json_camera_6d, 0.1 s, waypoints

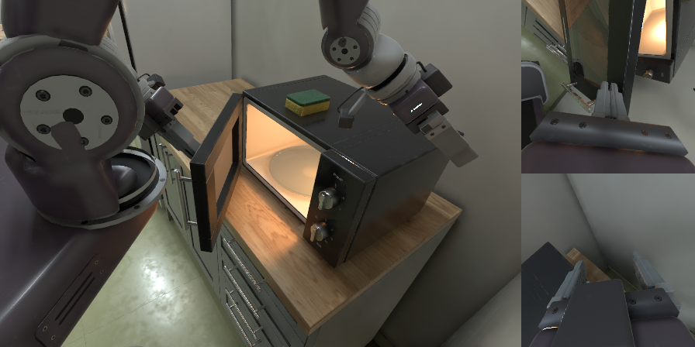R 290 -54 424, 77 56 30, -13 60 -79, 86. L -136 -49 554, 63 63 46, 75 -32 -58, 4. Camera 544, 5 -79 -61
{"right": {"position": [0.290, -0.054, 0.424], "rotation": [0.620, -0.572, -0.536, -0.131, 0.598, -0.790], "gripper": 0.086}, "left": {"position": [-0.136, -0.049, 0.554], "rotation": [0.211, -0.710, 0.672, 0.750, -0.323, -0.577], "gripper": 0.004}}

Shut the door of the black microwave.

{"right": {"position": [0.290, -0.054, 0.425], "rotation": [0.620, -0.572, -0.536, -0.132, 0.598, -0.791], "gripper": 0.086}, "left": {"position": [-0.052, -0.042, 0.553], "rotation": [0.169, -0.751, 0.638, 0.729, -0.340, -0.594], "gripper": 0.007}}
